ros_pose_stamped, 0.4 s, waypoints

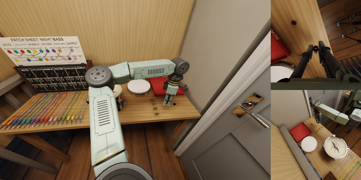R 576 -336 104, 0 1 -100, -84 55 1, 17. Head -16 39. Camera 239 -24 533, 75 -21 -63, -28 -96 0
pose: {position: {x: 0.5763, y: -0.3356, z: 0.1040}, orientation: {x: -0.476, y: 0.880, z: 0.005, w: 0.002}}
gripper: {position: 0.0172}
head: {pan: -0.280, tilt: 0.680}

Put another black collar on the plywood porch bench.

pose: {position: {x: 0.5557, y: -0.4249, z: 0.0612}, orientation: {x: -0.476, y: 0.880, z: 0.000, w: 0.001}}
gripper: {position: 0.0144}
